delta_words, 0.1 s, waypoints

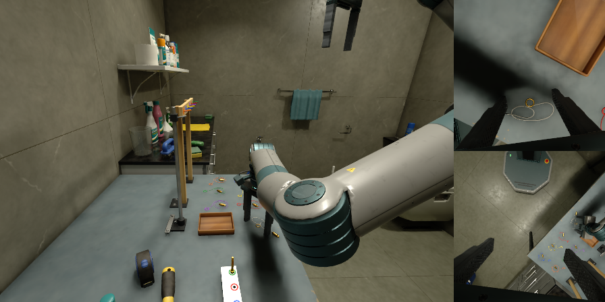R 378 -105 798, 0 100 0, -82 0 -58, 128. L 111 483 596, 0 100 0, -65 0 76, 82. Camera 1315, 1 34 94, 100 -2 0

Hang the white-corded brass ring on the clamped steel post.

R near 1 tipaway 0 L right 1 tipaway 0 close 61
